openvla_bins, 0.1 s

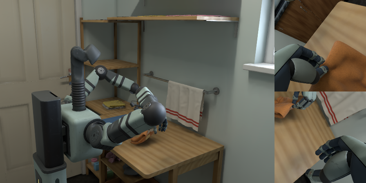R 107 200 1377, -1 97 23, 58 -18 79, 34, tips 13 16 104, 18 62 105, 3 63 105, -10 63 102. L 70 215 1613, -9 94 34, -56 -33 76, 0, tips 16 -40 101, 19 -51 106, 5 -46 104, -11 -42 102. Base. Camera 726, 1 -97 -25

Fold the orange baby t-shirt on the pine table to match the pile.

128 128 128 128 128 128 108 128 128 128 128 128 128 128 128 128 128 128 128 125 120 130 126 127 126 0 128 128 128 128 128 128 128 128 128 128 128 128 128 128 128
